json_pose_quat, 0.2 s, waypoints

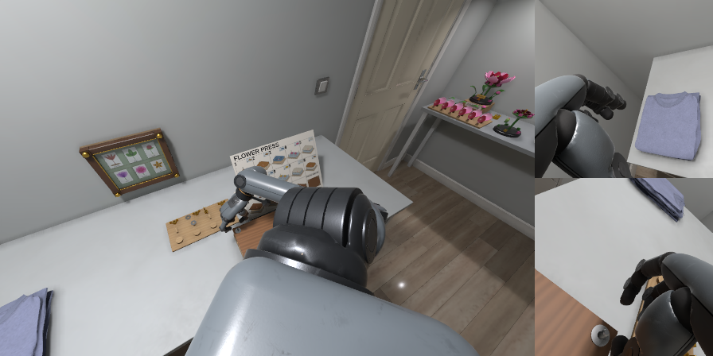R 342 -433 99, 0 -1 -100, 65 76 -1, 20, tips 17 21 108, 26 71 110, 6 44 75, -13 40 67. L 496 162 578, 0 0 -100, -100 0 0, 96, tips 17 13 122, 29 -106 123, 6 -107 125, -18 -107 121. Base. Head -70 45. Camera 78 -77 772, 25 -67 -70, -94 -35 0
{"right": {"position": [0.342, -0.433, 0.099], "rotation": [0.001, -0.344, -0.939, 0.004], "gripper": 0.020, "thumb": [0.017, 0.021, 0.108], "index": [0.026, 0.071, 0.110], "middle": [0.006, 0.044, 0.075], "ring": [-0.013, 0.040, 0.067]}, "left": {"position": [0.496, 0.162, 0.578], "rotation": [0.000, -0.707, 0.707, 0.000], "gripper": 0.096, "thumb": [0.017, 0.013, 0.122], "index": [0.029, -0.106, 0.123], "middle": [0.006, -0.107, 0.125], "ring": [-0.018, -0.107, 0.121]}, "base": [0.000, 0.000, 0.000], "head": [-1.216, 0.778]}

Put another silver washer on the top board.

{"right": {"position": [0.375, -0.433, 0.108], "rotation": [0.001, -0.344, -0.939, 0.005], "thumb": [0.017, 0.021, 0.107], "index": [0.026, 0.071, 0.109], "ring": [-0.013, 0.040, 0.066]}, "left": {"position": [0.497, 0.162, 0.578]}, "head": [-1.215, 0.777]}
